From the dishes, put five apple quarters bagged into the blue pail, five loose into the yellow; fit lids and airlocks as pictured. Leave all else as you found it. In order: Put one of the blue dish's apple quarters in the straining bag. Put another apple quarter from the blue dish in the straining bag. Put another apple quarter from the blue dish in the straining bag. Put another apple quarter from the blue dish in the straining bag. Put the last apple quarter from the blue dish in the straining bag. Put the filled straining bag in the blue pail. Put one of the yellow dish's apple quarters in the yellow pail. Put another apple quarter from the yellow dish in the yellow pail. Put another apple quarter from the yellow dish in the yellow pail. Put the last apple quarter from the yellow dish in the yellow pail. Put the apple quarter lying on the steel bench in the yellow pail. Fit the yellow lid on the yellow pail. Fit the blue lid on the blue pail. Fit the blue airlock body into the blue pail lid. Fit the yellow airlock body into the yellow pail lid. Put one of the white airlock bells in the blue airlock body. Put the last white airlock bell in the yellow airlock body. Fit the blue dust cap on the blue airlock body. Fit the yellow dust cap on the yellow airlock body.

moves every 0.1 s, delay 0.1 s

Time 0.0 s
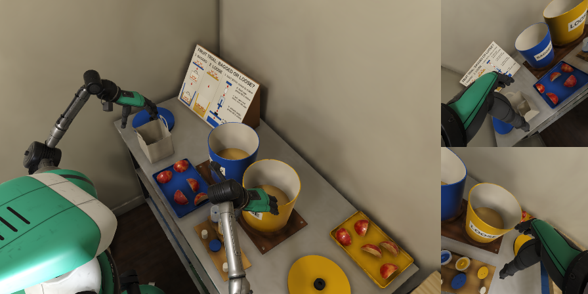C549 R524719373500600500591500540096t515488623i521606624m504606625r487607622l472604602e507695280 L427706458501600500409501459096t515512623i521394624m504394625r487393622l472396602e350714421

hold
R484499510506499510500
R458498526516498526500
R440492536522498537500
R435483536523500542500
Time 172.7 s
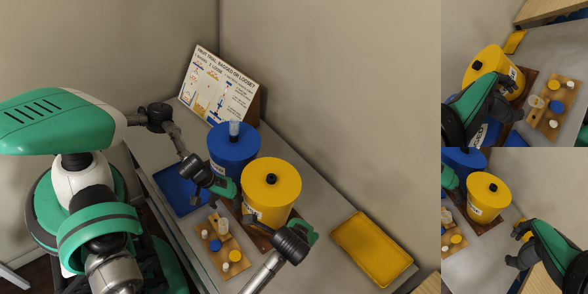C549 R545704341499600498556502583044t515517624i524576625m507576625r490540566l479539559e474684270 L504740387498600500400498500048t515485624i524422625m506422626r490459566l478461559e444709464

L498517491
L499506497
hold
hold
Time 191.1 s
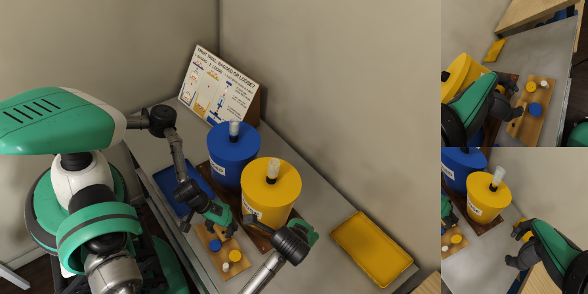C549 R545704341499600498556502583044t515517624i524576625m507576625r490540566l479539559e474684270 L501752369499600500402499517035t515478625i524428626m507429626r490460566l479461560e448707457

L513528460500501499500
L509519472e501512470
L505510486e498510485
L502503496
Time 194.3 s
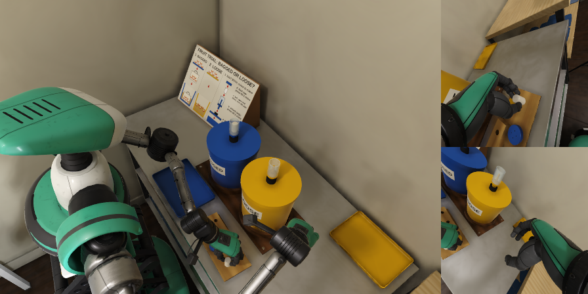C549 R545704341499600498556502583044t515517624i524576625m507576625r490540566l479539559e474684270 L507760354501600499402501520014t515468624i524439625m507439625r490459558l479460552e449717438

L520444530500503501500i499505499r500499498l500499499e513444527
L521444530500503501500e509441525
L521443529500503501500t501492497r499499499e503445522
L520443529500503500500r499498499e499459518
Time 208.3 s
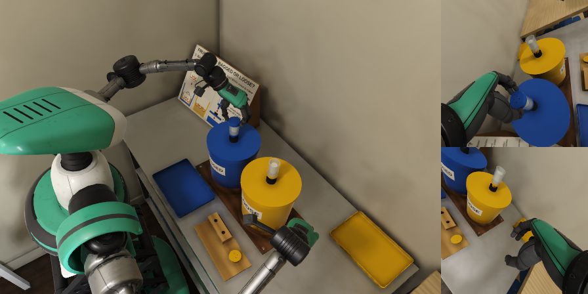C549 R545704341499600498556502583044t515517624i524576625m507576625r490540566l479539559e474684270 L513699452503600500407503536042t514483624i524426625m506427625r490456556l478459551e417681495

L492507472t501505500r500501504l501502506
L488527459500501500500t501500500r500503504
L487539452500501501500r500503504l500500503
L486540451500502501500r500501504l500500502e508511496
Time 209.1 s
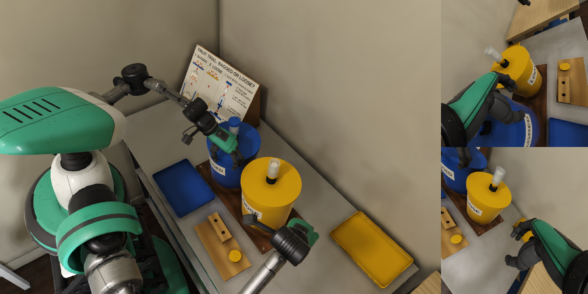C549 R545704341499600498556502583044t515517624i524576625m507576625r490540566l479539559e474683270 L504722418502600500408502539053t515488624i524419625m506419625r490460565l478460559e423686491

L491540451
L496540450500501500500
L503540451500502500500
L509540451500502500500
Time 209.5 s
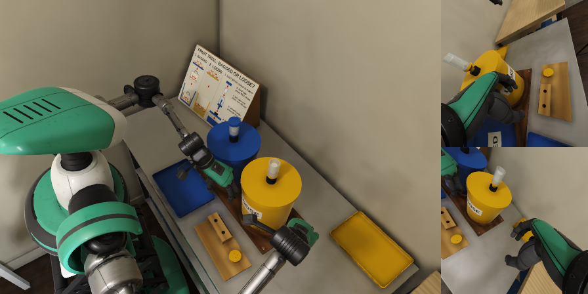C549 R545704341499600498556502583044t515517624i524576625m507576625r490540566l479539559e474684270 L501739398502600499409502541053t515488624i524419625m506419625r490460566l478461560e433694483

L514540452
L518539453500501500500e524518457
L520538454e521517455
L519536457499501499500e517517455
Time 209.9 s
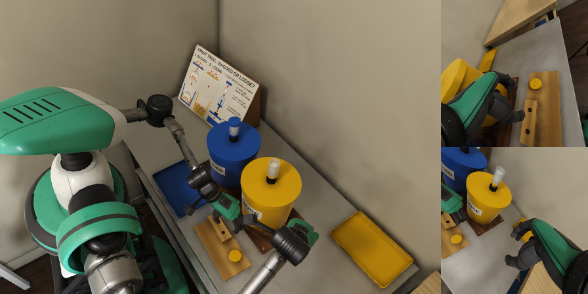C549 R545704341499600498556502583044t515517624i524576625m507576625r490540566l479539559e474684270 L508755377501600500410501543053t515488624i524419625m506419625r490460566l478461560e444703467

L515530465499501499500
L512521475500501499500e505515472
L507511488e501512484
L503503497
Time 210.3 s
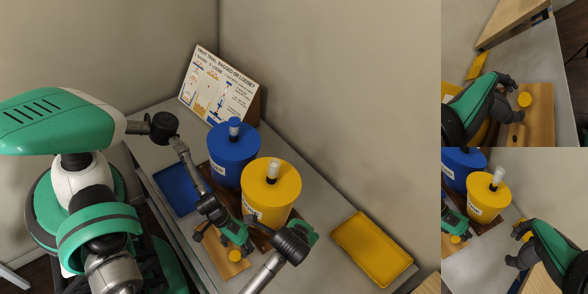C549 R545704341499600498556502583044t515517624i524576625m507576625r490540566l479539559e474684270 L513767363501600499410501544053t515488624i524419625m506419625r490460566l478461560e449709450

hold
hold
hold
hold
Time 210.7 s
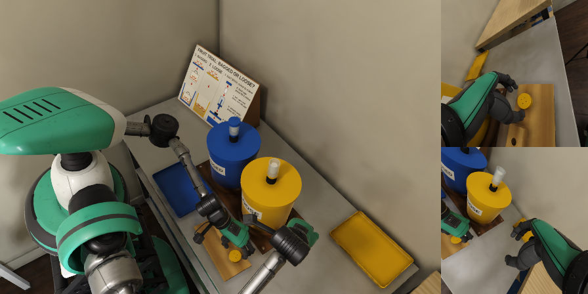C549 R545704341499600498556502583044t515517624i524576625m507576625r490540566l479539559e474684270 L514767364501600499410502544053t515488624i524419625m506419625r490460566l478461560e449711449

L500509499e496511497
L500517497499500499500e492520494
L500521497e493519494
L500518499
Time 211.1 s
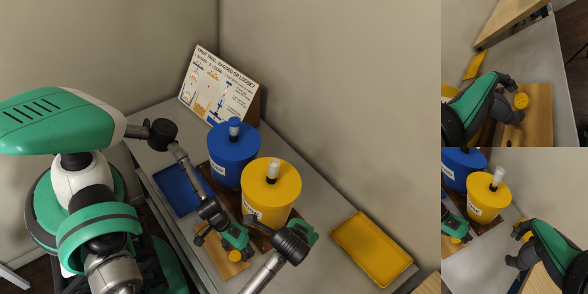C549 R545704341499600498556502583044t515517624i524576625m507576625r490540566l479539559e474683270 L514772363502600498410502544053t515488624i524419625m506419625r490460566l478461560e448715448

L499512500
hold
hold
Lt500499500
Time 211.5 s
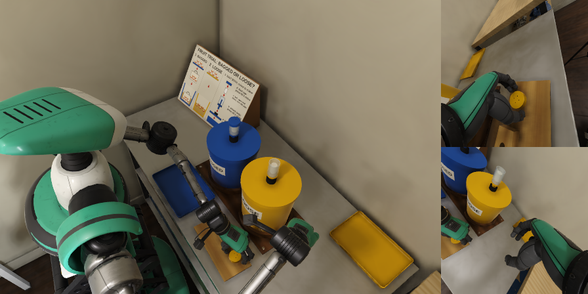C549 R545704341499600498556502583044t515517624i524576625m507576625r490540566l479539559e474684270 L514776363502600498410503544053t515488624i524419625m506419625r490460566l478461560e446718447

hold
hold
Lt500494500i500506500m500505500
Lt500489500i500511500m500511500
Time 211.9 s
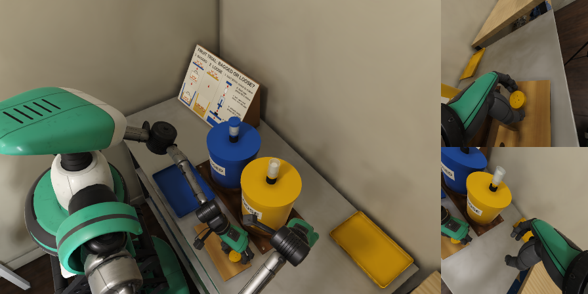C549 R545704341499600498556502583044t515517624i524576625m507576625r490540566l479539559e474684270 L514776363502600498410502544053t515487624i524420625m506419625r490460566l478461560e446718447

Lt500488500i500512500m500512500
Lt500489500i500512500m500511500
Lt500494499i499502499m500501499
Lt502478494i498509497m500507496r500500498l501499498
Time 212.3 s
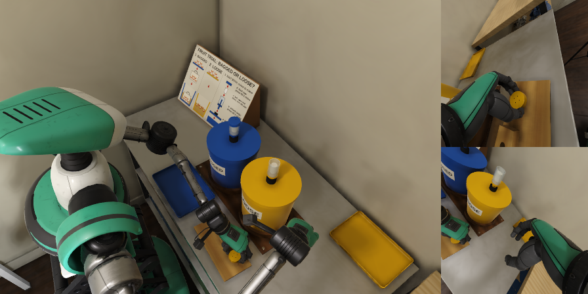C549 R545704341499600498556502583044t515517624i524576625m507576625r490540566l479539559e474684270 L514776363502600498410503544037t515482625i524429626m506429626r490460566l478461560e446718447

L500501500t504463487i498516495m500514494r500500497
Lt504460485i498519494m499517493l501499497
Lt504461485i498522493m499519493r500500497
Lt503465487i497521494m499518494r500500497l501500498
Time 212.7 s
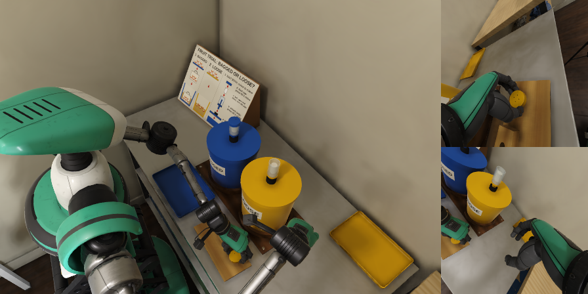C549 R545704341499600498556502583044t515517624i524576625m507576625r490540566l479539559e474684270 L514776363502600498410503544034t515478624i524428625m506429624r490460563l479460557e446718447

Lt502472492i498517496m500514496r500500497l500500498
Lt502473492r500500497l500500498
Ll500500498
L500492500r500499497l500499498
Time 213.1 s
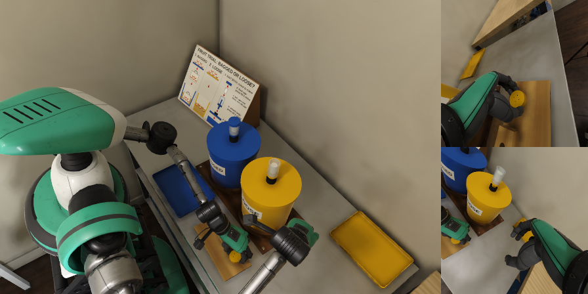C549 R545704341499600498556502583044t515517624i524576625m507576625r490540566l479539559e474684270 L514776363502600498410503544035t515478624i525428625m505429625r490460560l479460555e446718447

L500478501
L503461504500499500500r500499498l500499498
L506447508e508476510
L509439512500499500500t503470490i497517495r499499499l500499498e508471511
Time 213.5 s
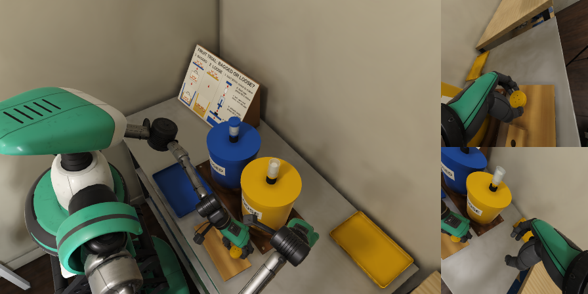C549 R545704341499600498556502583044t515517624i524576625m507576625r490540566l479539559e474684270 L515765364502600498410503543035t515479624i525429625m505430625r490459557l478459552e447715448

L510436514500498500500t504466488i497519494m500516494e508470510
L510435514t504462486i497522494m500518493r499499499e507470507
L510435514501499500500t504461485i497523493m500519493r500499499e506470505
L511435515501499500500e505469503
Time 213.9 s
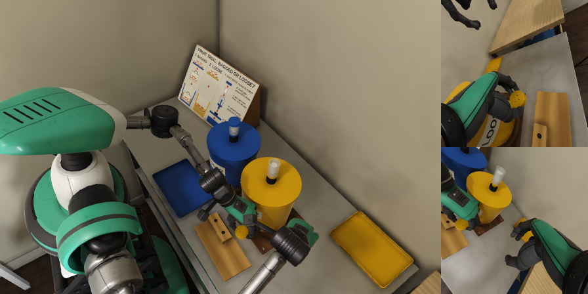C549 R545704341499600498556502583044t515517624i524576625m507576625r490540566l479539559e474684270 L519738369503600498409503541034t515479624i524429625m506430625r490458556l478458551e451703453

L512437516500498501500t504464487i497520494m500516494r500499499e505470501
L515440521500498500500t503471491i497516496m500513496e503471502
L520446529501498500500
L526454538501498500500
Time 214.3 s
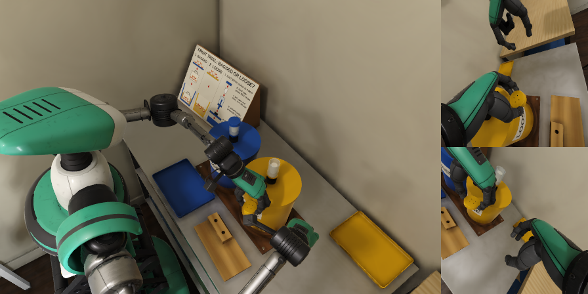C549 R545704341499600498556502583044t515517624i524576625m507576625r490540566l479539559e474684270 L524712377503600499408503539035t515479624i524429625m506430625r490457556l478458551e452690454

L531463544500498500500
L534470548t503470490i498518495m500514495
L535474549500498500500t504466488i498520494m500516494
L530481543t504462486i498522493m500518493
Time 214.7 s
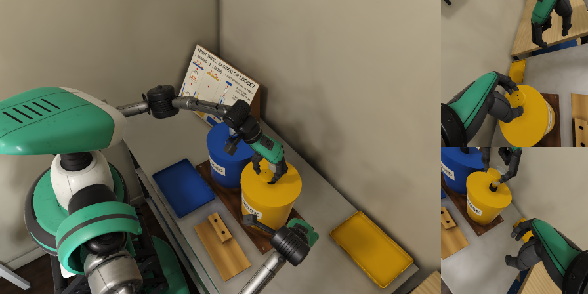C549 R545704341499600498556502583044t515517624i524576625m507576625r490540566l479539559e474683270 L537697396502600499407502537035t515479624i524429626m506429625r490457556l478458551e452682455

L522490531t505461485i497523493m500519492
L513498518
L505499507
Lt504464487i498521494m500517494
